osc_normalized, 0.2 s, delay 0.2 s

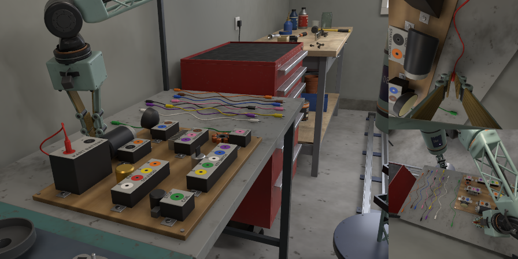R 1110 25 36, -8 -19 -98, 92 -40 0, 11. Base. Camera 1008 1030 397, -17 -92 -34, -98 20 -5

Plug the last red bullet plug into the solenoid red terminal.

[0.053, -0.032, 0.032, 0.001, 0.000, 0.283, 1.00, 0.000, 0.000, 0.000]
